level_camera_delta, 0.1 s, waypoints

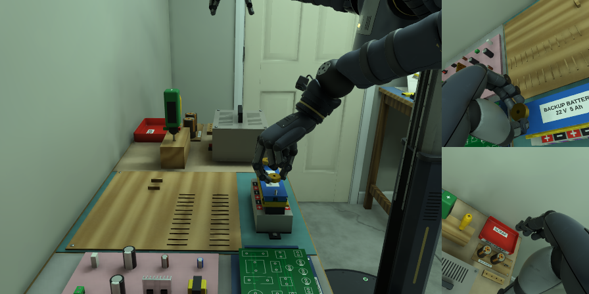R 35 -7 1182, 0 100 0, -100 0 6, 96, tips 15 -12 123, 21 106 124, 4 106 125, -13 107 122, -28 104 102. L 112 310 666, 0 100 1, 97 0 23, 19, tips 15 -30 124, 23 -64 125, 6 -64 125, -10 -43 56, -22 -42 51. Base. Camera 430, 0 35 94, 100 -1 0

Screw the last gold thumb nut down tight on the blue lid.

R500501500 L502505484499494500485t500488496i499504499m500506497r500500500l500500500 B500500500
